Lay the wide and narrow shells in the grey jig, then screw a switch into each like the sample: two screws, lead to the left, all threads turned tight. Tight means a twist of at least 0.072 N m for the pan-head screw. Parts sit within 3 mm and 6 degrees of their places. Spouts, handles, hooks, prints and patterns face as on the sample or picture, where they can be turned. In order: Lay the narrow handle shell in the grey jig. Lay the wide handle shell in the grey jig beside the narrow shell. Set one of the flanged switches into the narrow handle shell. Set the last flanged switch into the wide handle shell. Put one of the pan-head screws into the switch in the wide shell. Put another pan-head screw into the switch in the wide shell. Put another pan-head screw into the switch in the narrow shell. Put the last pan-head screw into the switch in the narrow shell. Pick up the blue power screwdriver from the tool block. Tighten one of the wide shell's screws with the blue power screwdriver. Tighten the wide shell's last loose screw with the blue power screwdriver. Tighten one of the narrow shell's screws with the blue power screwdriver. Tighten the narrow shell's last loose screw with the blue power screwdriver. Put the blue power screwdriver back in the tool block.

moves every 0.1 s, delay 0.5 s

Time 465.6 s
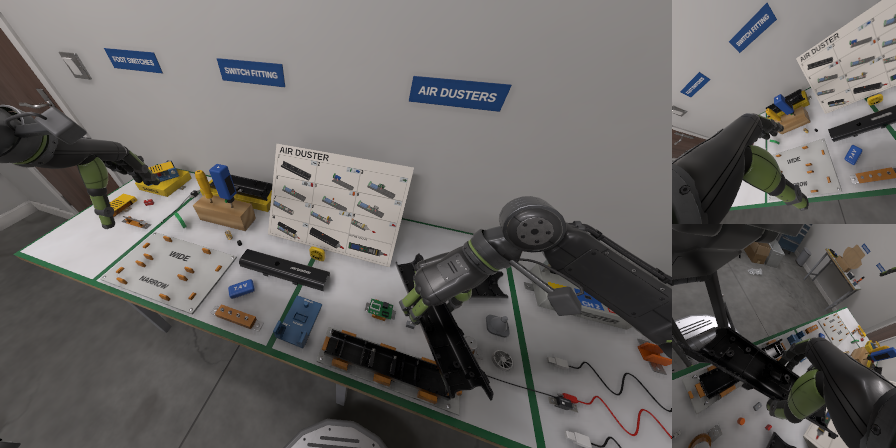C545 R542611303506600502402506481052t516512624i524579625m507578625r490542556l478541551e617582267 L408569337500600500492500400096t515512623i521394624m504394625r487393622l472396602e367537249

R468505510500482501500
R468505509501481501500
R468506509501481500500
R468506509500482500500
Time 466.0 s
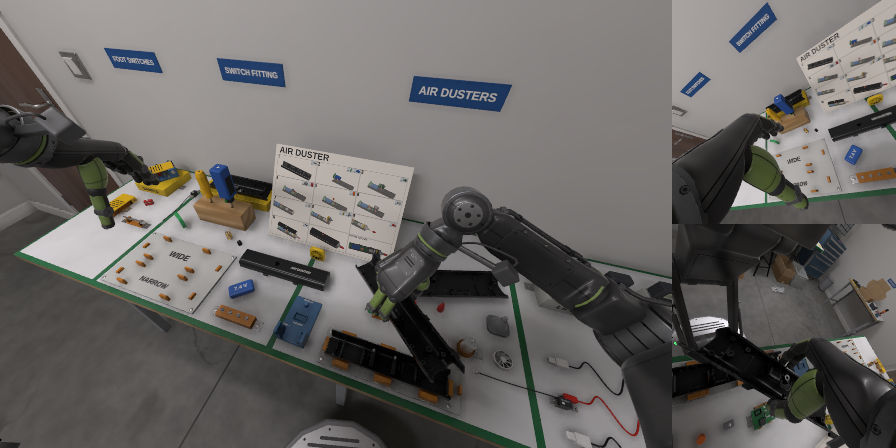C545 R526615309505600503413505451052t516512624i524579625m507578625r490542556l478541551e602587282 L408569337500600500492500400096t515512623i521394624m504394625r487393622l472396602e367537249

R468506510500482501500e461486519
R469507509501482501500e464478519
R471508509501482501500e462477517
R478511507500486501500e467488509
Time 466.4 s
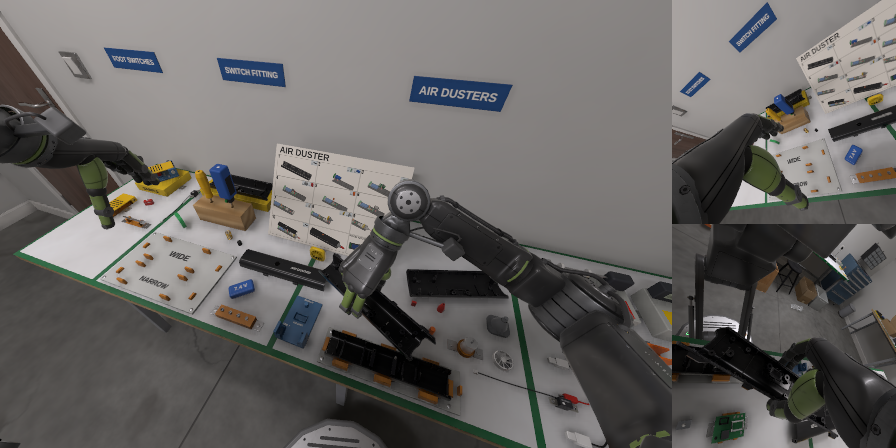C545 R514617313503600504427505431052t516512624i524579625m507578625r490542556l478541551e585588293 L408569336500600500492500400096t515512623i521394624m504394625r487393622l472396602e367537249

R490514503500492501500
R499513500501497500500
R502506499501499500500
Rt499514499m499492498
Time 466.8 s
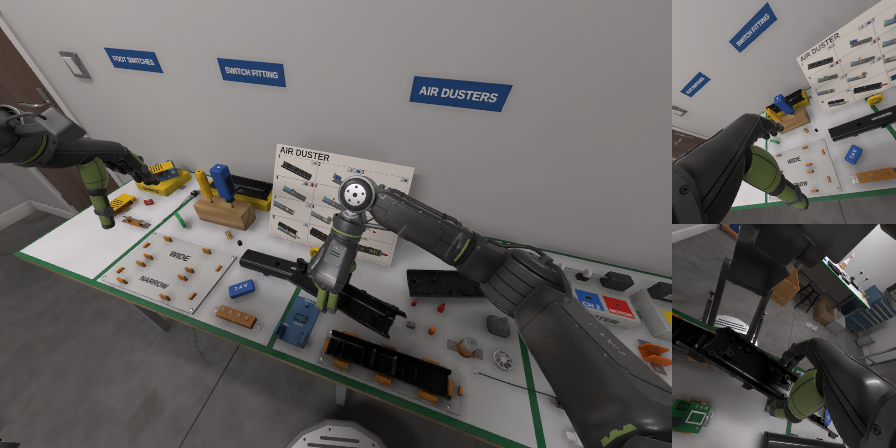C545 R498621318502600505453505412052t516512624i524579625m507578625r490542556l478541551e568582302 L409569336500600500492500400096t515512623i521394624m504394625r487393622l472396602e367537249

hold
hold
hold
hold
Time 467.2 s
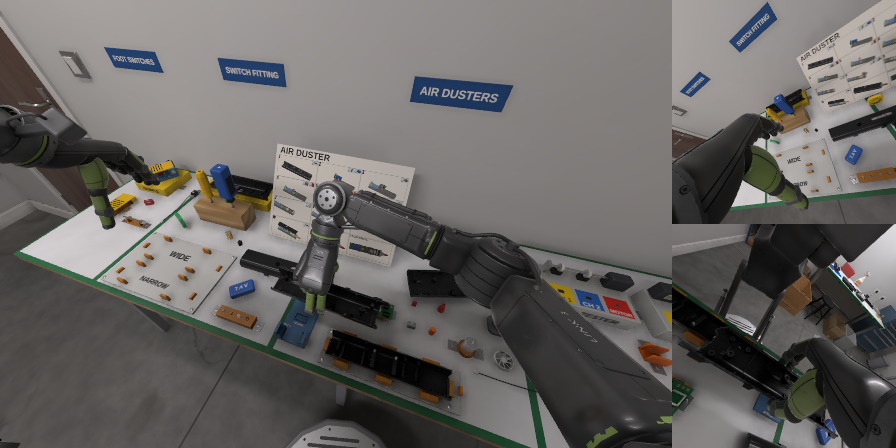C545 R492627320501600505466505406052t516512624i524579625m507578625r490542556l478541551e560581304 L409569336500600500492500400096t515512623i521394624m504394625r487393622l472396602e367537249

Rt502515499 B501503500
B501508500
B502514500
B503520501
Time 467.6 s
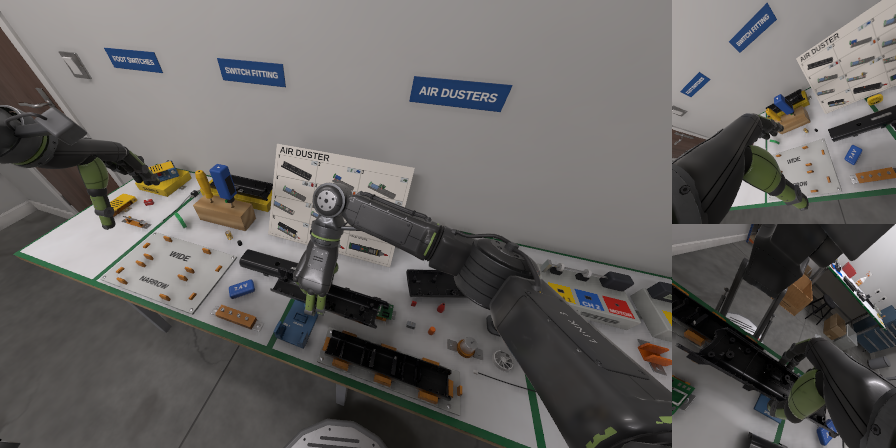C545 R492628321500600505466505406052t514512624i524578625m506578625r490542556l478541551e559581304 L409569336500600500492500400096t515512623i521394624m504394625r487393622l472396602e367537249

R498499499 B504526501
B504532501
B505536501
B506540501
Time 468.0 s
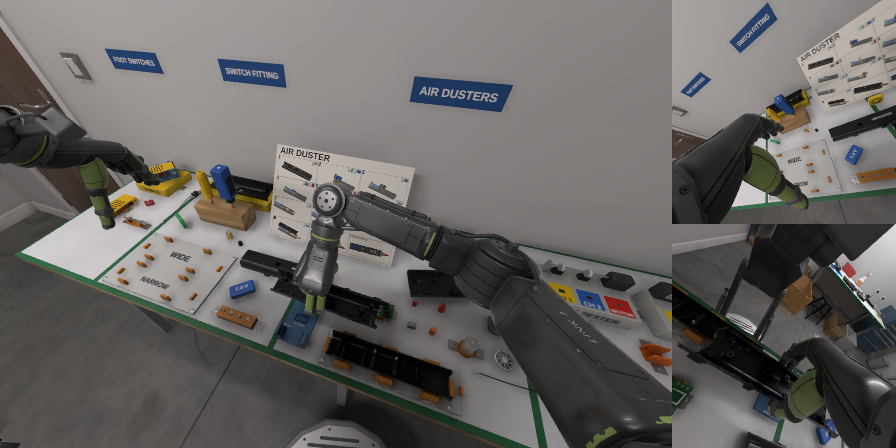C545 R491628321500600505466505406052t515512624i524579625m506578625r490542556l478541551e558581304 L408569336500600500492500400096t515512623i521394624m504394625r487393622l472396602e366537249

B507544501
B507548501
B507551501
B507554502
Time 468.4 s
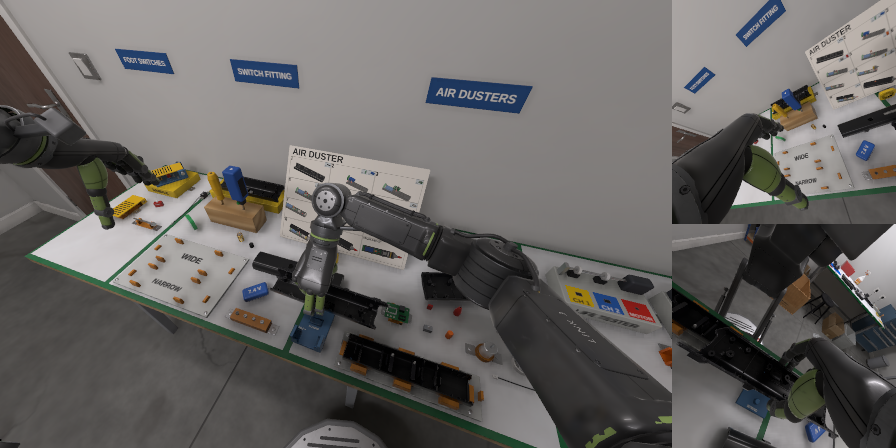C545 R491628321500600505466505406052t515512624i524579625m506578625r490542556l478541551e558581304 L408569337500600500492500400096t515512623i521394624m504394625r487393622l472396602e366538249

B508556502
B509557502
B509558501
B508559501
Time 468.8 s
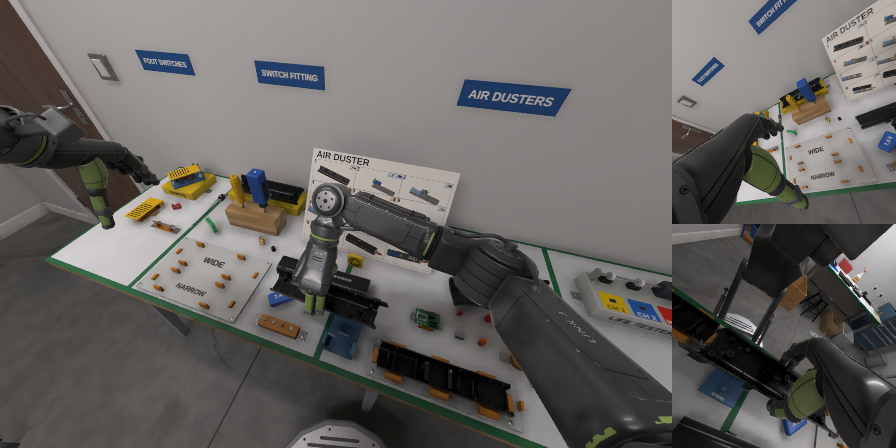C545 R491628321500600505466505406052t515512624i524579625m506578625r490542556l478541551e558581304 L408569337500600500492500400096t515512623i521394624m504394625r487393622l472396602e366538249

B508558501
B508557502
B508556502
B508554502
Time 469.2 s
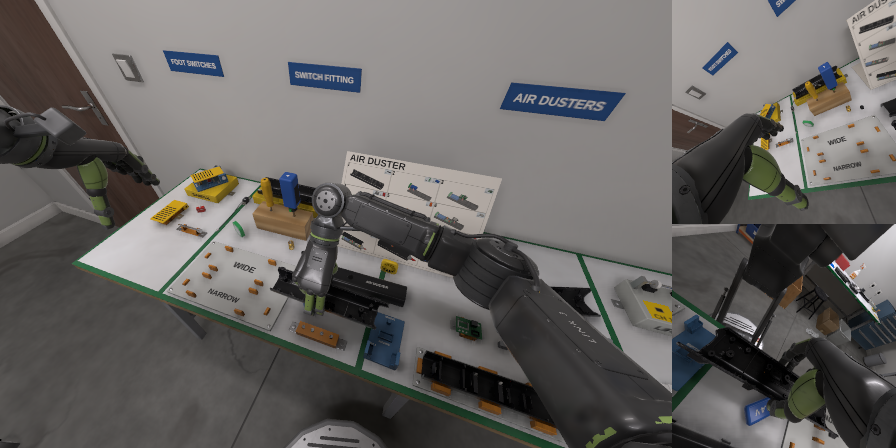C545 R491628321500600505466505406052t515512624i524579625m506578625r490542556l478541551e559581304 L408569336500600500492500400096t515512623i521394624m504394625r487393622l472396602e367538249

B508550501
B507547501
B506544501
B505540501
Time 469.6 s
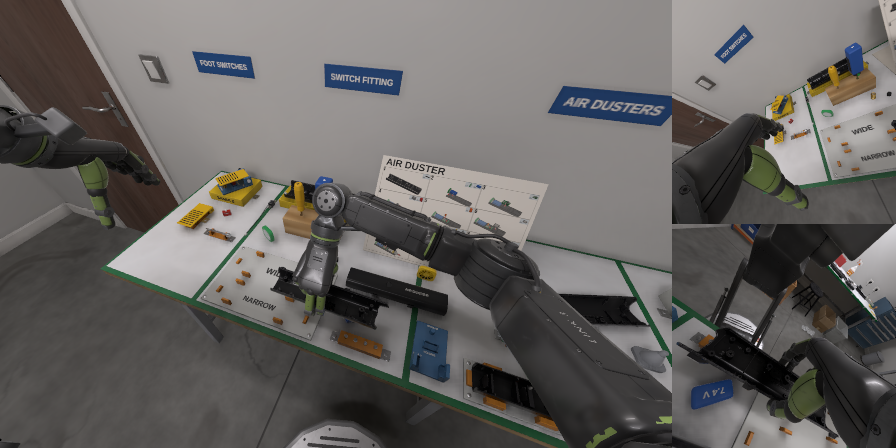C545 R492628320500600505466505406052t515512624i524579625m506578625r490542556l478541551e560581304 L409569336500600500492500400096t515512623i521394624m504394625r487393622l472396602e367537249

B505535501
B505530501
R502499499 B504525501
B503519500
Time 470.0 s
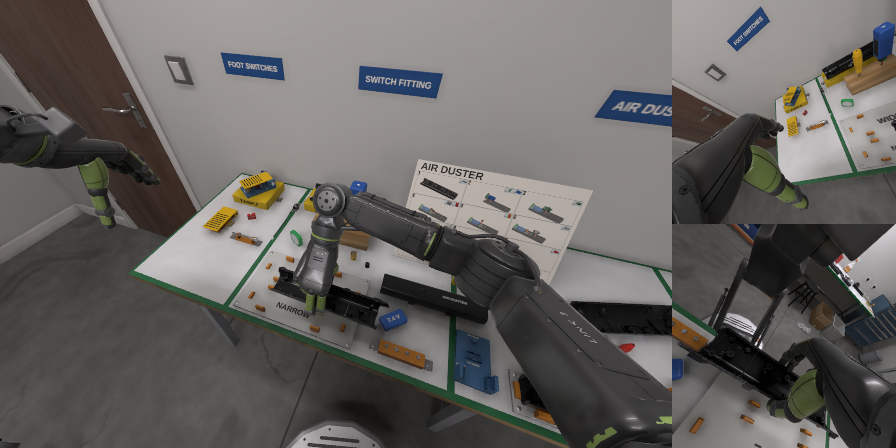C545 R492628320501600505466505406052t515512624i524579625m506578625r490542556l478541551e560581304 L409569336500600500492500400096t515512623i521394624m504394625r487393622l472396602e368537249

B502513500
B501507500
hold
hold
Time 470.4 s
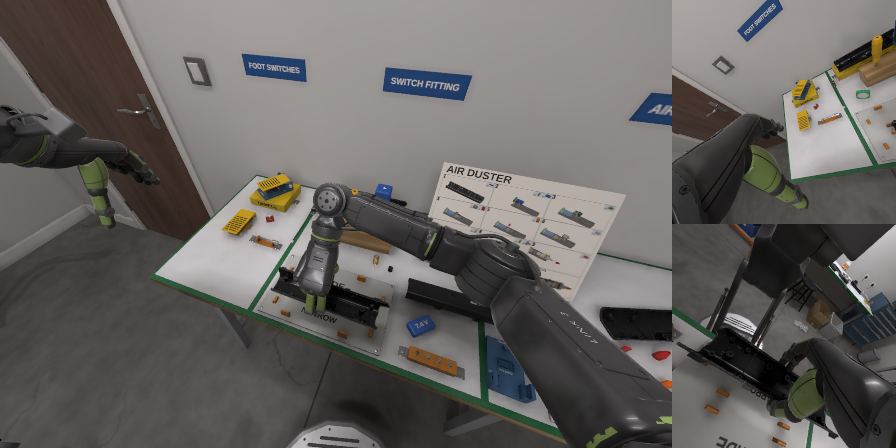C545 R492628320501600505466505406052t515512624i524579625m506578625r490542556l478541551e559581304 L409569336500600500492500400096t515512623i521394624m504394625r487393622l472396602e367537249

hold
hold
hold
hold
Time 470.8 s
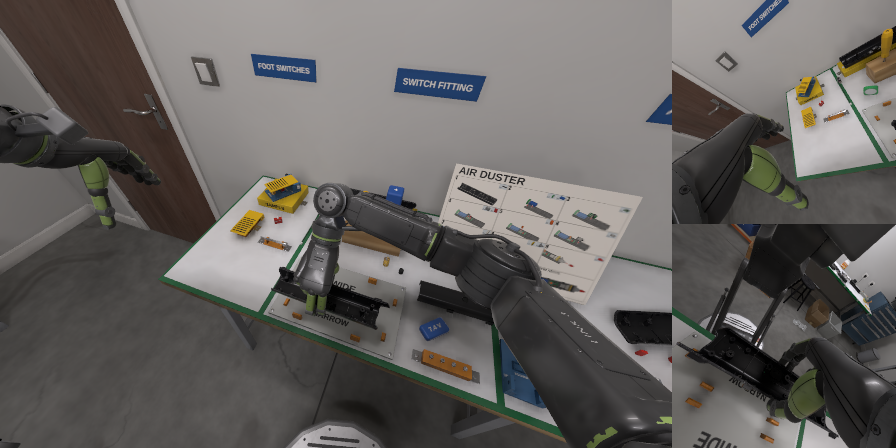C545 R492628320500600505466505406052t515512624i524579625m506578625r490542556l478541551e561581303 L409569336500600500492500400096t515512623i521394624m504394625r487393622l472396602e368537249

hold
hold
R504507499t500515498
R506516499
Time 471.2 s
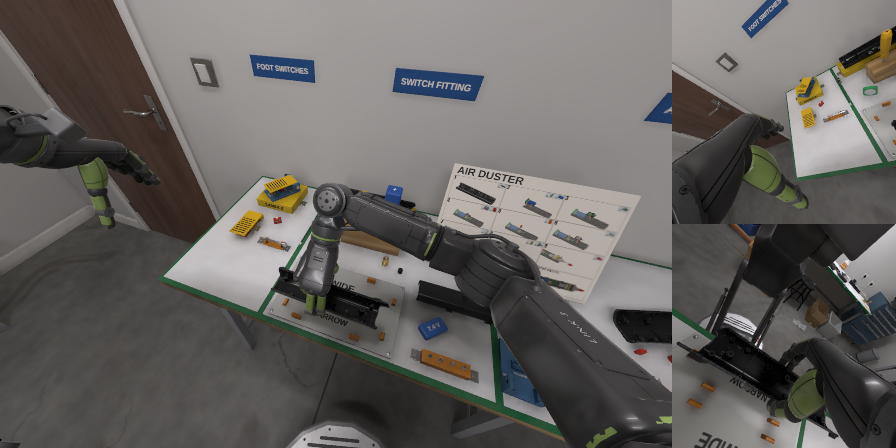C545 R492628321500600505466505406052t515512624i524579625m506578625r490542556l478541551e559581304 L409569336500600500492500400096t515512623i521394624m504394625r487393622l472396602e367537249

R507521499
R506522499501500500500
R504520499
R502515499
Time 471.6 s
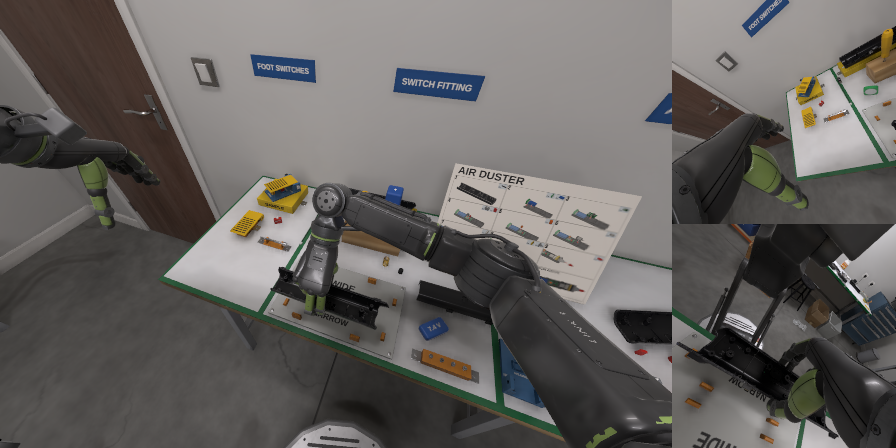C545 R492628320500600505466505406052t515512624i524579625m506578625r490542556l478541551e559581304 L409569336500600500492500400096t515512623i521394624m504394625r487393622l472396602e367537249

R501507498
R501501499
hold
hold
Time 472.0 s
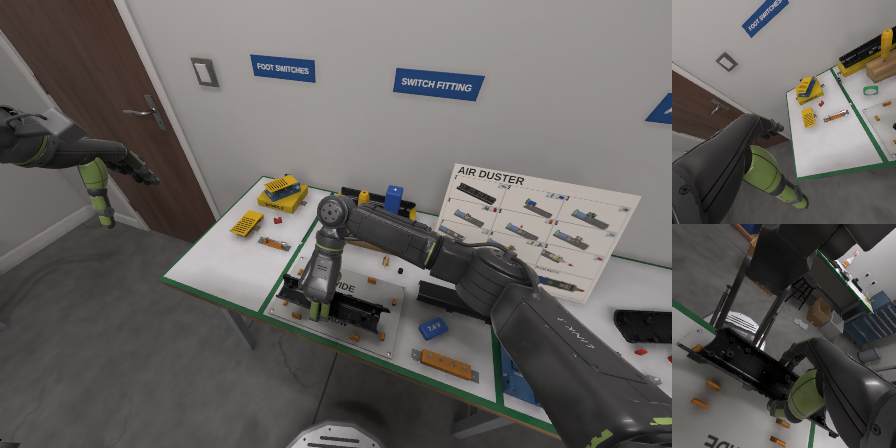C545 R494636320500600505466505406051t515512624i524579625m506578625r490542556l478541551e560585302 L409569336500600500492500400096t515512623i521394624m504394625r487393622l472396602e367537249

hold
hold
R504506500499501500500
R506512501497502501500
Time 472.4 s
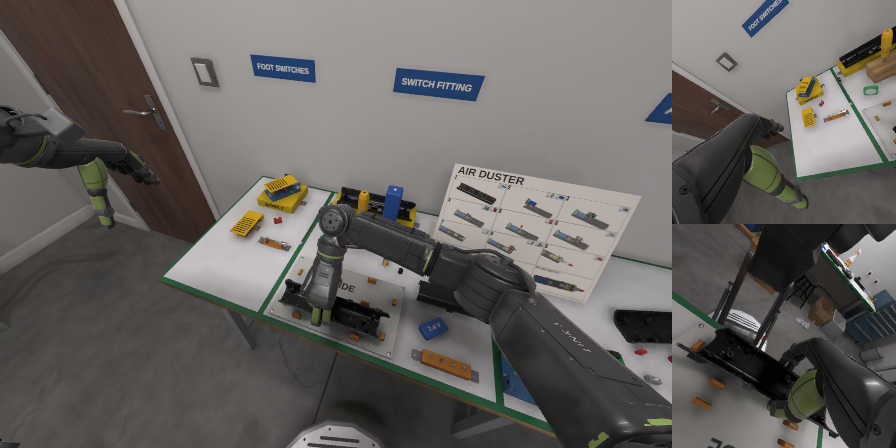C545 R494641320500600506466505406051t515512624i524579625m506578625r490542556l478541551e560587301 L409569336500600500492500400096t515512623i521394624m504394625r487393622l472396602e367537249

R506514501 L501499499
R504512500
R502510499500500500500
R501509499
R500510499
R500509499
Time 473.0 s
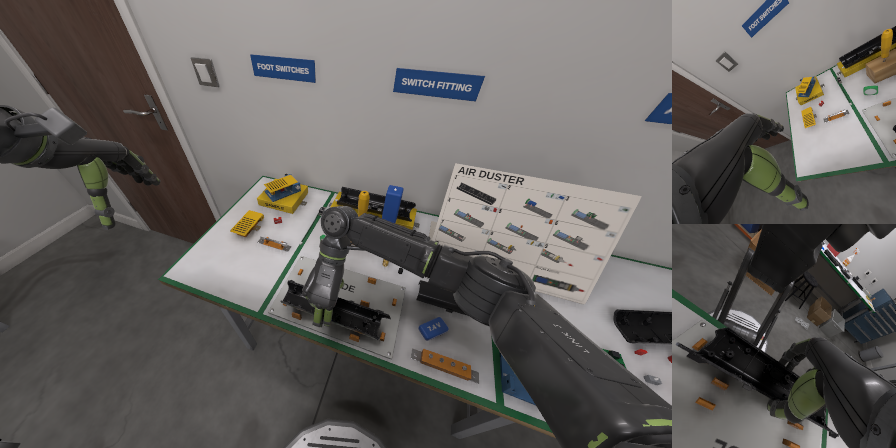C545 R495644321500600503465503407051t515512624i524579625m506578625r490542556l478541551e560588301 L409569336500600500492500400096t515512623i521394624m504394625r487393622l472396602e367537249

R501505499
hold
hold
Rt501510500i499495500m500494499
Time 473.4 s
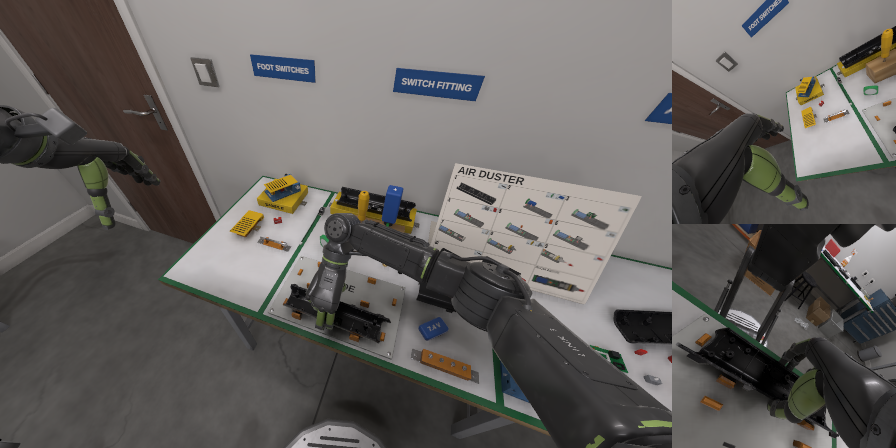C545 R496649321500600503464502407051t515512624i524579625m506578625r490542556l478541551e560590300 L409569336500600500492500400096t515512623i521394624m504394625r487393622l472396602e367537249

Rt500503500i500498500m500498500
Rt500499500i500501500m500501500
Rt500497500i500503500m500503500
Rt500495500i500505500m500505500
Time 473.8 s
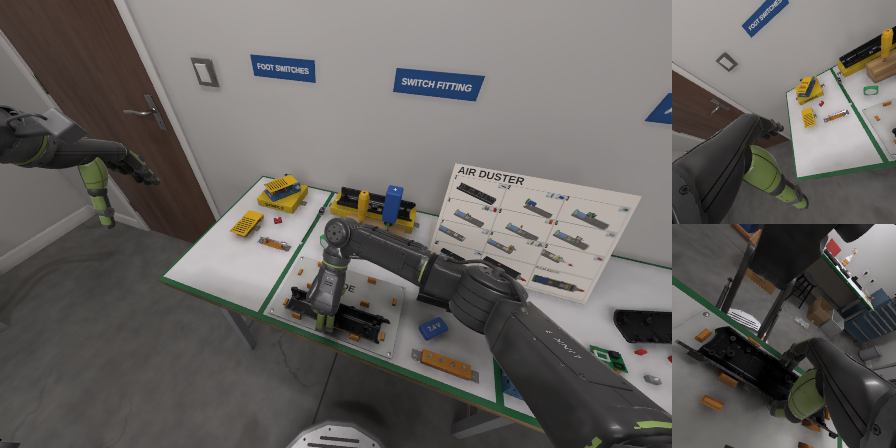C545 R496652321500600503464502407050t514513624i524578625m506578625r490542556l478541551e559591299 L409569336500600500492500400096t515512623i521394624m504394625r487393622l472396602e367537249

Rt500489500i500512500m500512500r500500503l500500503
Rt501493500i500510500m500510500r500499504l500499503
Rr500498507l501498506
Ri500501500l500499503
Rr500501503l500500503
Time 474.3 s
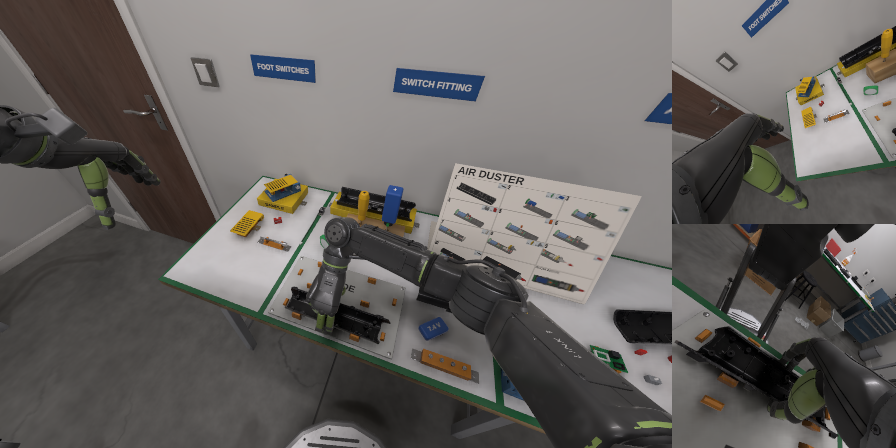C545 R496652321500600503464502407054t514511624i523580625m506580625r490542556l478541551e559591299 L409569337500600500492500400096t515512623i521394624m504394625r487393622l472396602e367537249

Rr500500502l500500502
Rt500501500r500500502
hold
Rl501500501
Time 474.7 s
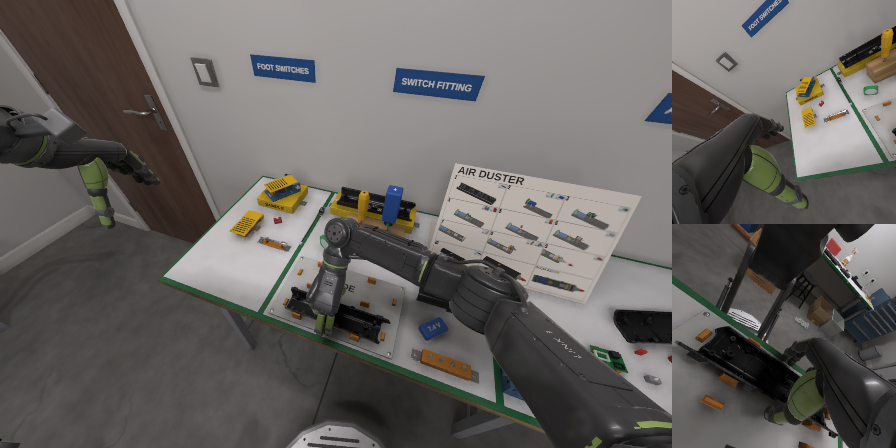C545 R496652321500600503464502407074t515502624i524591625m506591625r490541561l478540555e559591299 L409569336500600500492500400096t515512623i521394624m504394625r487393622l472396602e367537249

hold
R501497499t500495500i500505500m500505500
R501487499t500486499i500511500m500514500r500499501l500499501
R501477499m500513500e504489505
R501472499i500506500e505487506
R503473499500502500500i500504499e507489505
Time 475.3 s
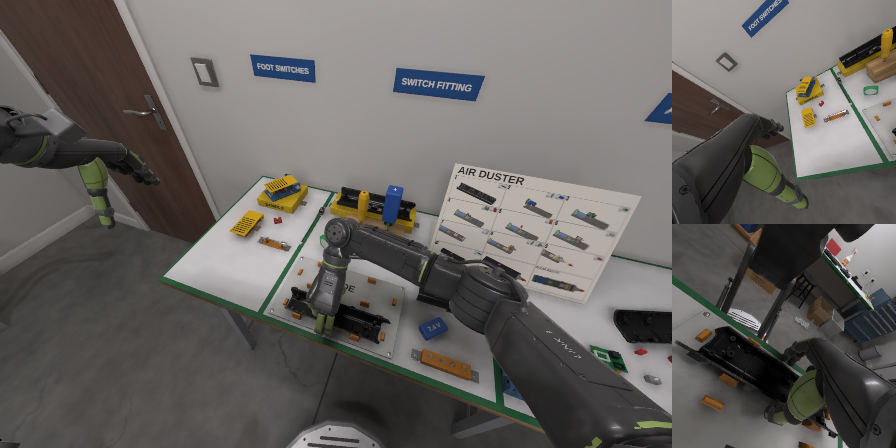C545 R496652321500600503464502407073t515503624i524591625m506591625r490541565l479540559e559591299 L409569336500600500492500400096t515512623i521394624m504394625r487393622l472396602e367537249

R513480500500508500500
R524488502500514501500
R531494503499518501500
R531496503499519501500
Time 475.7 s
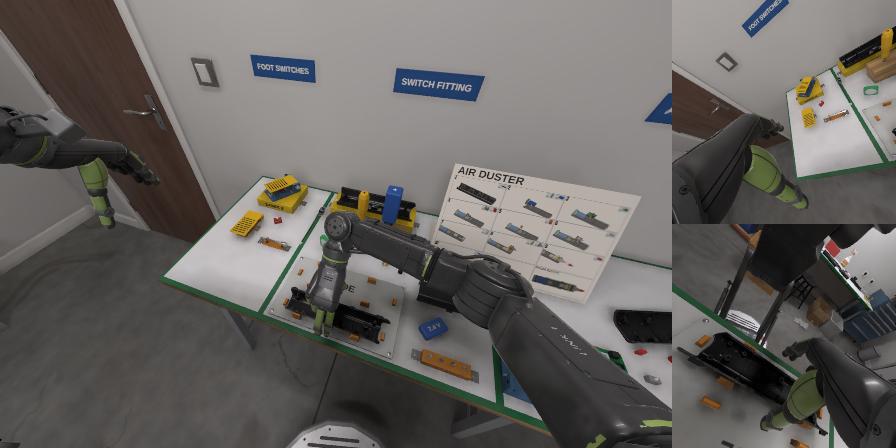C545 R496645321500600503464503407096t515490623i524602625m506604625r490540566l479539560e560589300 L409569336500600500492500400096t515512623i521394624m504394625r487393622l472396602e367537249

R530497503500519501500
R531497503500519501500
R531496504500519501500
R531497503500518501500
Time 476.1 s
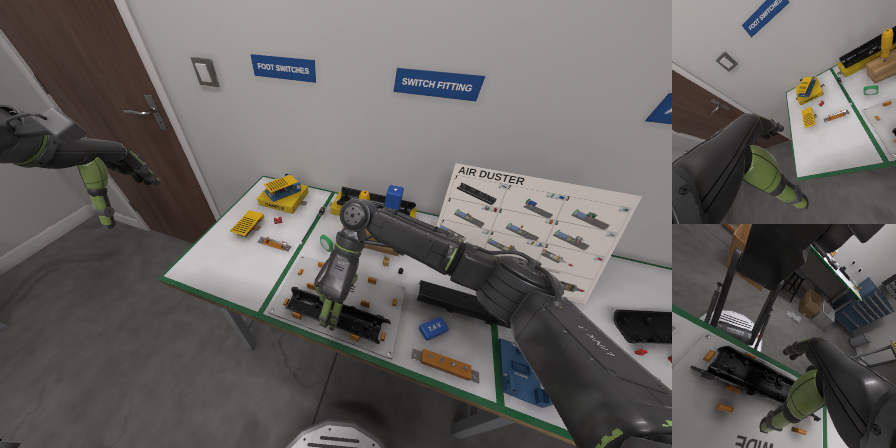C545 R503638322500600503451502413096t515489623i524605624m506605625r490540567l479539560e569587300 L409569336500600500492500400096t515512623i521394624m504394625r487393622l472396602e367537249

R532497503500518501500e531496482
R531497504500519501500
R531497504500519501500
R531497503500518501500
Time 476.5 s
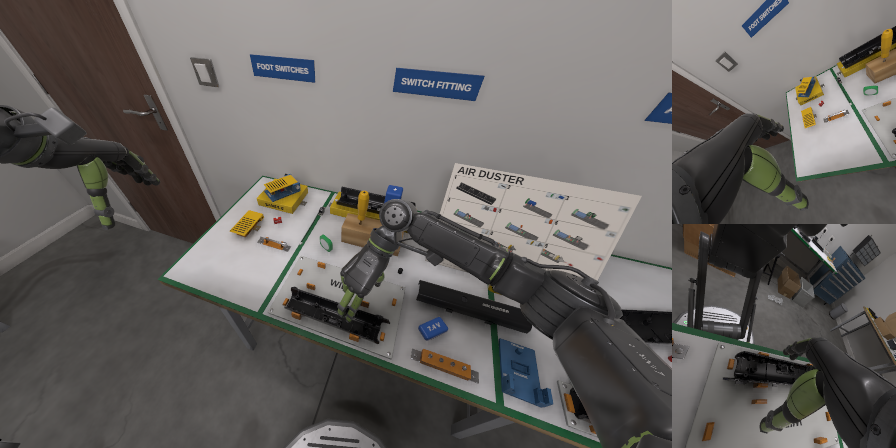C545 R516637324499600503428501431096t515489623i524605624m506605625r490540567l479539560e585588294 L408569336500600500492500400096t515512623i521394624m504394625r487393622l472396602e367537249

R531497503500518501500
R531497503500519501500
R531497503500519501500
R531496503500519501500
